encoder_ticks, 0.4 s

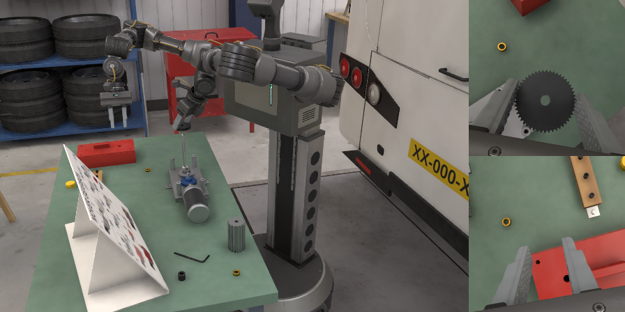R joints 119 61 -113 114 -61 15 -91, 520 -331 1006, 23 35 -91, 84 -54 0, 33. L joints 113 -4 -94 119 -54 -8 -40, 365 -152 1020, 13 -51 -85, -97 -24 0, 60. Torso joints 690. Base. Camera 1262 1070 1633, -62 -65 -45, -72 69 -1
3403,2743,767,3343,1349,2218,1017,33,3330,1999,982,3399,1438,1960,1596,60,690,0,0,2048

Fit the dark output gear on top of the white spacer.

3404,2743,767,3343,1348,2220,1018,33,3368,2136,996,3430,1421,2030,1588,50,689,0,0,2048
